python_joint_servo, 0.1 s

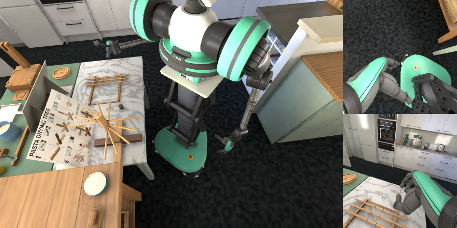R joints -50 8 47 125 -20 -78 118, 55 -645 1027, 21 -51 -84, -69 -68 25, 12, tips 17 28 106, 17 66 107, 7 44 74, -10 40 66, -21 39 59. L joints -45 12 9 70 70 -25 6, -1 282 658, -5 -69 -72, -48 -62 62, 96, tips 15 12 123, 21 -106 124, 4 -106 125, -13 -107 122, -28 -104 102. Torso joints 455. Base. Camera 504 307 1718, -40 -35 -85, -62 78 -3
right.servo_j([-0.869, 0.138, 0.823, 2.188, -0.343, -1.362, 2.053])
right.gripper.move(0.012)
right.move_thumb(0.017, 0.028, 0.106)
right.move_index(0.017, 0.066, 0.107)
right.move_middle(0.007, 0.044, 0.074)
right.move_ring(-0.010, 0.040, 0.066)
right.move_little(-0.021, 0.039, 0.059)
left.servo_j([-0.786, 0.204, 0.152, 1.221, 1.214, -0.444, 0.097])
left.gripper.move(0.096)
left.move_thumb(0.015, 0.012, 0.123)
left.move_index(0.021, -0.106, 0.124)
left.move_middle(0.004, -0.106, 0.125)
left.move_ring(-0.013, -0.107, 0.122)
left.move_little(-0.028, -0.104, 0.102)
torso.move(0.455)
base.move(0.000, 0.000, 0.000)

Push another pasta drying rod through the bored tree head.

right.servo_j([-0.798, 0.152, 0.751, 2.057, -0.404, -1.314, 2.114])
right.move_thumb(0.017, 0.029, 0.106)
right.move_ring(-0.010, 0.040, 0.065)
left.servo_j([-0.785, 0.204, 0.152, 1.218, 1.215, -0.443, 0.095])
